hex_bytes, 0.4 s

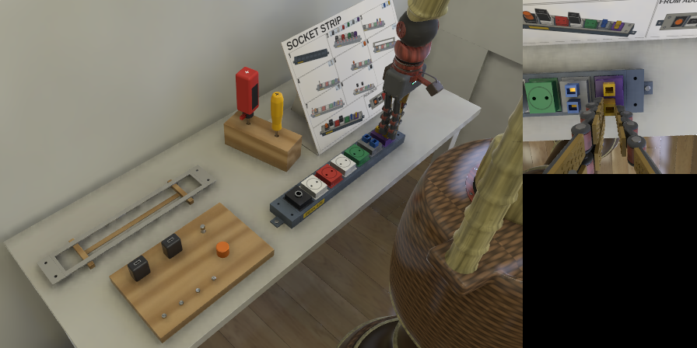R 329 804 940, 0 100 0, 73 0 68, 15. Base. Camera 879, 0 72 69, 100 0 0

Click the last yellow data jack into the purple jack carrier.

7FF801871800800800F07800800800
